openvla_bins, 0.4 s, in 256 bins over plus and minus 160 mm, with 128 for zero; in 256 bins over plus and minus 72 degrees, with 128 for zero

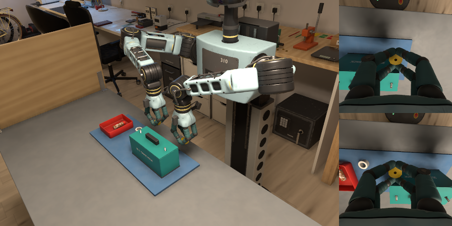R -51 35 1154, 8 85 53, 68 34 -65, 0, tips 19 -6 129, 19 7 129, -19 5 128, -19 -5 128. L 57 100 1040, 8 84 53, 67 35 -65, 0, tips 19 6 129, 19 -6 129, -19 -6 129, -19 6 129. Base. Camera 753, -8 -84 -53

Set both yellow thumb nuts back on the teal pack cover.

118 123 114 122 65 89 0 128 128 128 128 128 128 128 128 128 128 128 128 120 119 118 122 69 90 0 128 128 128 128 128 128 128 128 128 128 128 128 128 128 128
